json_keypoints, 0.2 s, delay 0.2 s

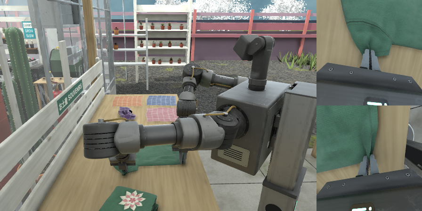R 323 78 814, 0 -1 -100, -74 -67 0, 7. L 493 314 817, 28 -31 -91, -75 -66 -1, 4. Base. Camera -200 906 1486, 59 -72 -36, -77 -64 0
{"right": {"points": [322.9, 79.0, 934.3, 332.8, 87.1, 814.3, 313.0, 69.3, 814.4]}, "left": {"points": [458.9, 351.6, 925.8, 484.2, 306.1, 817.1, 501.9, 321.7, 817.2]}, "base": [0.0, 0.0, 0.000]}

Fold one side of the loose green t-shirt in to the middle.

{"right": {"points": [329.6, 72.4, 942.6, 336.3, 86.0, 822.8, 315.7, 67.8, 822.7]}, "left": {"points": [465.0, 347.3, 944.2, 488.0, 305.0, 833.7, 504.1, 319.5, 833.7]}}
